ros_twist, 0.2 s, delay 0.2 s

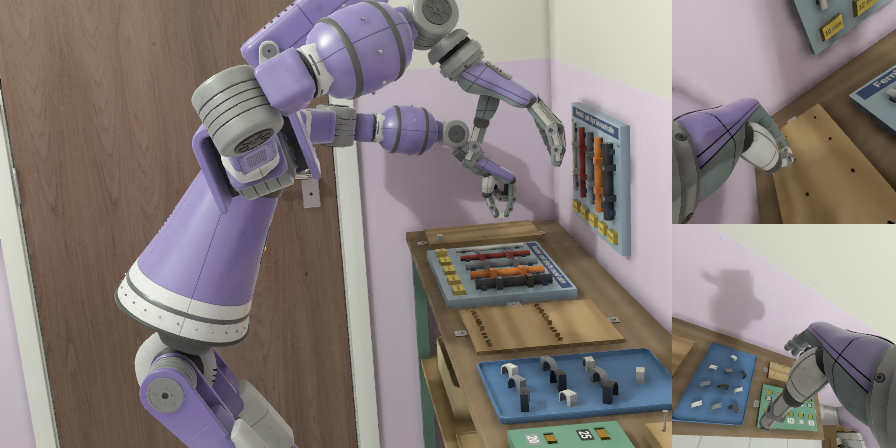R 423 -413 359, 0 0 -100, 96 -29 0, 96, tips 15 -12 123, 21 106 124, 4 106 125, -13 107 122. L 576 528 40, 0 0 -100, -100 1 0, 0, tips 15 -37 124, 16 -60 125, 6 -44 70, -10 -40 62. Base. Camera 154 -1756 626, 1 97 -25, 100 -3 -8

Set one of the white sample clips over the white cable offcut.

right_twist: {linear: {x: 0.000, y: 0.000, z: 0.000}, angular: {x: 0.00, y: 0.00, z: 0.00}}
right_gripper: {position: 0.096}
right_thumb: {thumb_x: 0.000, thumb_y: 0.000, thumb_z: 0.000}
right_index: {index_x: 0.000, index_y: 0.000, index_z: 0.000}
right_middle: {middle_x: 0.000, middle_y: 0.000, middle_z: 0.000}
right_ring: {ring_x: 0.000, ring_y: 0.000, ring_z: 0.000}
left_twist: {linear: {x: -0.035, y: -0.212, z: 0.002}, angular: {x: 0.00, y: 0.00, z: 0.00}}
left_gripper: {position: 0.000}
left_thumb: {thumb_x: 0.000, thumb_y: 0.000, thumb_z: 0.000}
left_index: {index_x: 0.000, index_y: 0.000, index_z: 0.000}
left_middle: {middle_x: 0.000, middle_y: 0.000, middle_z: -0.009}
left_ring: {ring_x: 0.000, ring_y: -0.005, ring_z: -0.003}
cmd_vel: {linear: {x: 0.000, y: 0.000}, angular: {z: 0.00}}
